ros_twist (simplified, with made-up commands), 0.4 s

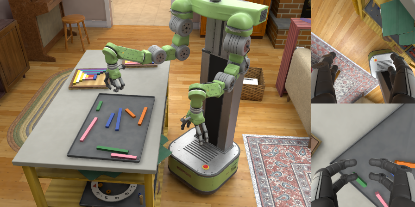R 538 -308 886, 0 0 -100, -4 100 0, 24, tips 18 -20 130, 18 20 130, -18 20 131, -18 -20 131. L 473 256 833, 0 1 -100, -19 -98 -1, 126, tips 18 74 147, 18 -74 147, -18 -74 147, -18 74 147. Base. Camera 1432 983 1848, -57 -60 -57, -72 70 -2

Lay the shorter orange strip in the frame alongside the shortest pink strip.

right_twist: {linear: {x: 0.029, y: 0.170, z: 0.000}, angular: {x: -0.01, y: 0.01, z: 1.36}}
right_gripper: {position: 0.024}
right_thumb: {thumb_x: 0.000, thumb_y: 0.000, thumb_z: 0.000}
right_index: {index_x: 0.000, index_y: 0.000, index_z: 0.000}
right_middle: {middle_x: 0.000, middle_y: 0.000, middle_z: 0.000}
right_ring: {ring_x: 0.000, ring_y: 0.000, ring_z: 0.000}
left_twist: {linear: {x: 0.000, y: 0.001, z: 0.000}, angular: {x: 0.00, y: 0.00, z: 0.00}}
left_gripper: {position: 0.126}
left_thumb: {thumb_x: 0.000, thumb_y: 0.000, thumb_z: 0.000}
left_index: {index_x: 0.000, index_y: 0.000, index_z: 0.000}
left_middle: {middle_x: 0.000, middle_y: 0.000, middle_z: 0.000}
left_ring: {ring_x: 0.000, ring_y: 0.000, ring_z: 0.000}
cmd_vel: {linear: {x: 0.000, y: 0.000}, angular: {z: 0.000}}
